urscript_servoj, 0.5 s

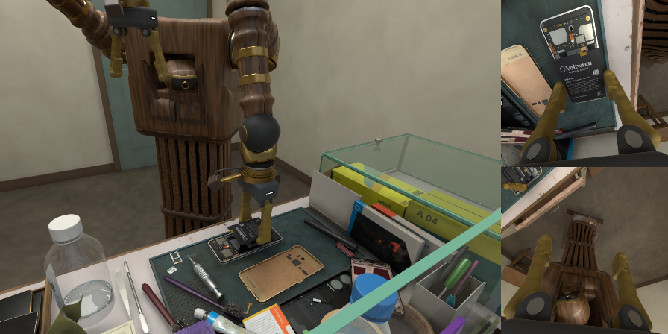R joints 123 7 85 96 122 86 -94, 362 45 324, 0 0 -100, 0 -100 0, 100. L joints 124 3 -13 106 30 -20 -84, 432 326 38, 0 0 -100, -71 -70 1, 61. Torso joints 360. Camera 896 417 397, -88 -20 -42, -24 97 4
servoj([2.1463, 0.1248, 1.4777, 1.6679, 2.1216, 1.5092, -1.6441]) # right
rq_move(0) # right
servoj([2.1627, 0.0442, -0.2356, 1.8505, 0.5297, -0.3538, -1.4649]) # left
rq_move(100) # left
set_torso([0.360])

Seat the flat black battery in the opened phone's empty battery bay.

servoj([2.1452, 0.1227, 1.4770, 1.6640, 2.1214, 1.5100, -1.6460]) # right
servoj([2.1159, 0.0624, -0.2193, 1.8248, 0.5244, -0.3199, -1.4725]) # left
rq_move(112) # left
